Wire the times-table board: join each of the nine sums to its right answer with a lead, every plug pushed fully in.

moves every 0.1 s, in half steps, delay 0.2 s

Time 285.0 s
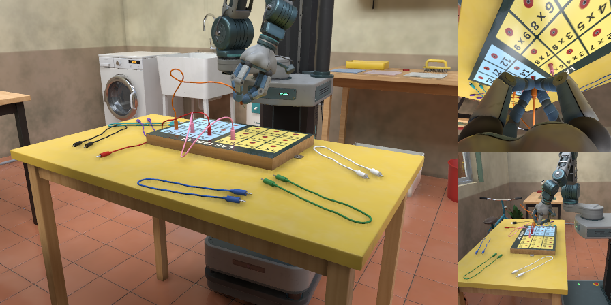C518 R511552542457590491450468419010t500488654i512500654m500516655r481500656e520442588

R500542500t499501499i501503500m495484490r518503490
R500520500t499501499i501503500m495484491r518503490
R500508500t499501500i501503500m495484491r518503490
Rt499501500i500503501m495484491r518503490
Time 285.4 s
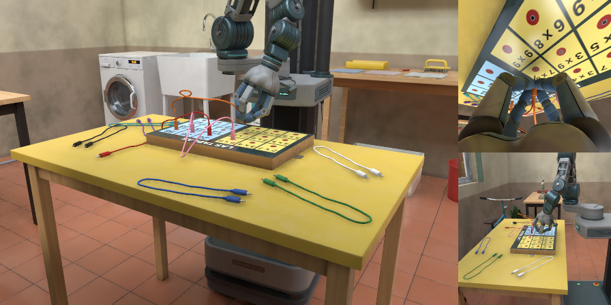C518 R512563542457590492451469418010t500488654i512500654m500516655r481500656e524445582

R500502500t499501500i500503501m495484491r518503490
Rt499501500i500503501m495484491r518503490
R500500500t499501500i500503500m495484491r518503490
Rt499501500i500503500m495484491r518503490
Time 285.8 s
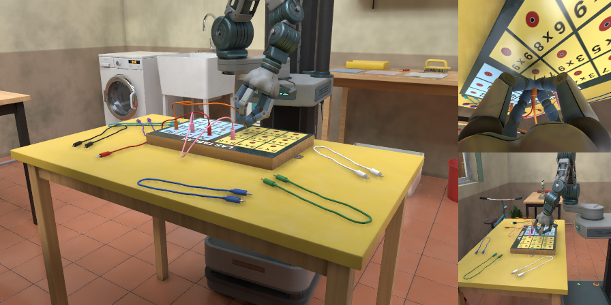C518 R512564542458590492451469419010t500488654i513500655m500516655r481500656e524446582

Rt499501500i500503500m495484491r518503490
Rt499501499i500503500m495484491r519503489
Rt499501499i500503500m495484491r519503489
Rt499501499i500503500m495484491r519503489
